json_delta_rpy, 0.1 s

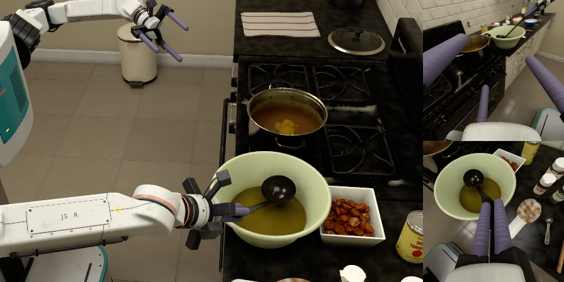R 750 -327 199, 67 52 -53, 73 -35 58, 11. L 534 298 249, 67 -73 -16, -72 -68 13, 116. Camera 722 -1035 989, -4 77 -64, 100 6 1

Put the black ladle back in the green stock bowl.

{"right": {"position": {"x": 0.2, "y": 0.7, "z": -11.6}, "rotation": {"roll": 0.5, "pitch": 0.2, "yaw": 0.0}, "grip": 0.00}}
